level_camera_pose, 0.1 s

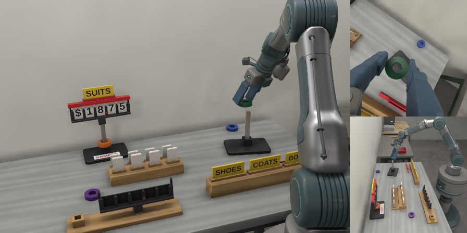R 256 533 1365, -26 88 40, 83 -1 56, 49. Base. Camera 747, -1 40 92, 100 4 0
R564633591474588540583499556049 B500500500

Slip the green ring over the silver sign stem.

R568635596472588539584502555039
